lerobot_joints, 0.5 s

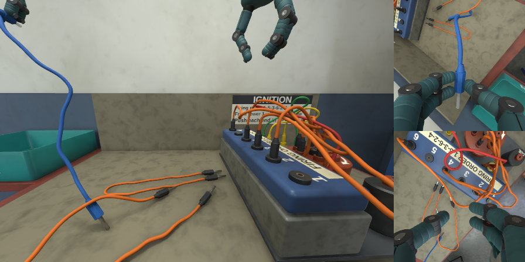R joints 131 58 -95 83 -58 94 13, 492 -156 1166, 0 0 -100, -81 -59 0, 27, tips 0 -23 145, 12 22 147, -12 22 147. L joints 117 76 -74 56 120 -102 -50, 544 360 1242, 17 -39 -91, -38 82 -42, 9, tips 0 14 145, 12 -13 147, -12 -13 147. Torso joints 468. Base. Head -4 13. Camera 201 -7 1069, 97 -7 -23, -7 -100 0
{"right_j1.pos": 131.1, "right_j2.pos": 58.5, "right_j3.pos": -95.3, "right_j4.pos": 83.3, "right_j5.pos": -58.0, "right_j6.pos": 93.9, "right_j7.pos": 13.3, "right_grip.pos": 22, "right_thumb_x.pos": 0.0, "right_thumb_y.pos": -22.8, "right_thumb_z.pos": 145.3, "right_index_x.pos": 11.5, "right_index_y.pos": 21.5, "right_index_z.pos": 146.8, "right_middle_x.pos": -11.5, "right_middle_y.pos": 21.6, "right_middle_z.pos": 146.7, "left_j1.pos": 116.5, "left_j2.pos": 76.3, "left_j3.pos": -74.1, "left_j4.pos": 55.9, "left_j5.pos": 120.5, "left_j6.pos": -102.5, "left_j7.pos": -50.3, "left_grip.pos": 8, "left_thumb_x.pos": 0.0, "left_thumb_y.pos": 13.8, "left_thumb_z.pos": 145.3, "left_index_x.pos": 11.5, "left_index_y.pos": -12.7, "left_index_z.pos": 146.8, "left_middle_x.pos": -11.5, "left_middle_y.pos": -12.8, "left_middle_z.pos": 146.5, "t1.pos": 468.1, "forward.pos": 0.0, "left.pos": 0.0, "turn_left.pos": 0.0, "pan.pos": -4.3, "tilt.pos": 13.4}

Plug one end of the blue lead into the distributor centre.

{"right_j1.pos": 130.5, "right_j2.pos": 58.2, "right_j3.pos": -95.5, "right_j4.pos": 83.1, "right_j5.pos": -58.0, "right_j6.pos": 93.6, "right_j7.pos": 13.0, "right_grip.pos": 22, "right_thumb_x.pos": 0.0, "right_thumb_y.pos": -22.8, "right_thumb_z.pos": 145.3, "right_index_x.pos": 11.5, "right_index_y.pos": 21.6, "right_index_z.pos": 146.8, "right_middle_x.pos": -11.5, "right_middle_y.pos": 21.7, "right_middle_z.pos": 146.7, "left_j1.pos": 100.7, "left_j2.pos": 90.9, "left_j3.pos": -66.2, "left_j4.pos": 74.1, "left_j5.pos": 150.0, "left_j6.pos": -75.2, "left_j7.pos": -26.2, "left_grip.pos": 0, "left_thumb_x.pos": 0.0, "left_thumb_y.pos": -0.1, "left_thumb_z.pos": 139.5, "left_index_x.pos": 11.5, "left_index_y.pos": -1.6, "left_index_z.pos": 142.5, "left_middle_x.pos": -11.5, "left_middle_y.pos": -1.8, "left_middle_z.pos": 142.4, "t1.pos": 469.4, "forward.pos": 0.0, "left.pos": 0.0, "turn_left.pos": 0.0, "pan.pos": -4.3, "tilt.pos": 13.4}
